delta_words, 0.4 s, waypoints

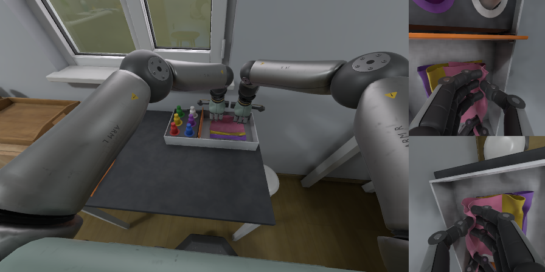R 185 511 569, 4 97 23, -15 24 -96, 0, tips 0 -15 143, 23 -1 143, 0 2 147, -23 -8 143. L 66 510 588, 4 97 23, 16 -23 96, 0, tips 0 14 143, 23 1 142, 0 -2 147, -23 8 143. Base. Head 5 48. Camera 569, 0 75 67, 100 0 0

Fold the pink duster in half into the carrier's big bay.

R right 1 down 9 away 8 tipaway 1 cw 1t500514494i500500500m500487494r500498499 L right 1 down 8 away 10 tipaway 1t500487494i500500500m500513494r500501499 B500500500
